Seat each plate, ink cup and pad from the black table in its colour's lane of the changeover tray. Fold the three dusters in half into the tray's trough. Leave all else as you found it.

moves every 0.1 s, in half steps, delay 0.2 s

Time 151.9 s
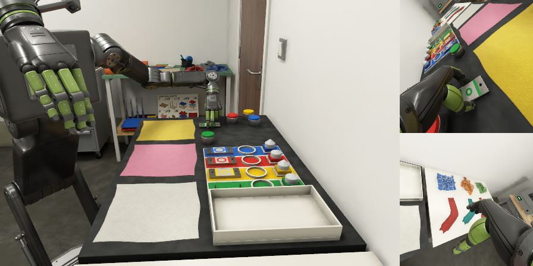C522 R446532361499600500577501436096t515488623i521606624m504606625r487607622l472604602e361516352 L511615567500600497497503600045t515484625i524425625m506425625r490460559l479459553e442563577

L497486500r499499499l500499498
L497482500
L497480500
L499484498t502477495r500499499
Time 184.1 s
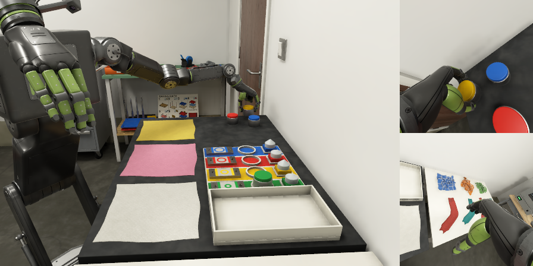C522 R446532361499600500577501436096t515488623i521606624m504606625r487607622l472604602e361516352 L560602591503600500400503496049t515486624i524422625m506422625r490459557l478459552e463557567

L492474454e486508508
L488488442e483516504
L488494435e486520498
L488496435e489520495
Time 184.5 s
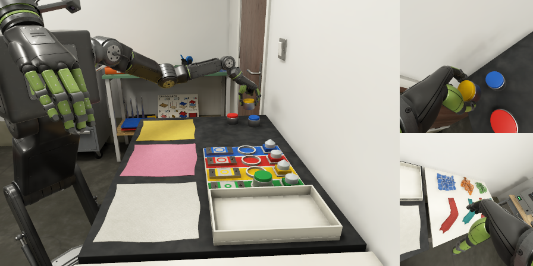C522 R446533361499600500577501436096t515488623i521606624m504606625r487607622l472604602e361516352 L559596583503600501400503496049t515486624i524422625m506422625r490458556l478458551e459559569

L488496435
L487496433
L490496434
L490496434
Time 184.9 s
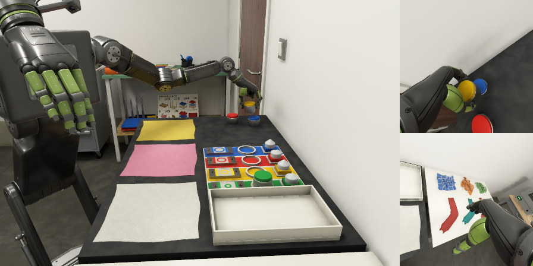C522 R446533361499600500577501436096t515488623i521606624m504606625r487607622l472604602e361516352 L558595570503600501400503496049t515486624i524422625m506422625r490458556l478458551e457563568

L488496435
L488494435
L487496433
L488496432
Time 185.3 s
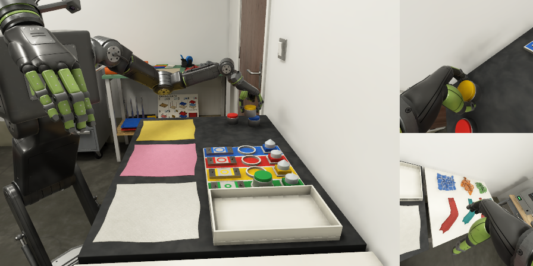C522 R446532361499600500577501436096t515488623i521606624m504606625r487607622l472604602e361516352 L556595554503600501400503496049t515486624i524422625m506422625r490458556l478458551e457567565

L490496434
L488496435t503477496r500499499
L488496435
L488496435
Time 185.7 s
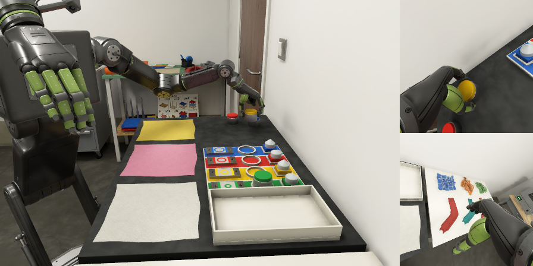C522 R446532361499600500577501436096t515488623i521606624m504606625r487607622l472604602e361516352 L555595541503600500400503496049t515486624i524422625m506422625r490458556l478458551e458568563

L487496433
L488496435
L490496434
L488496432
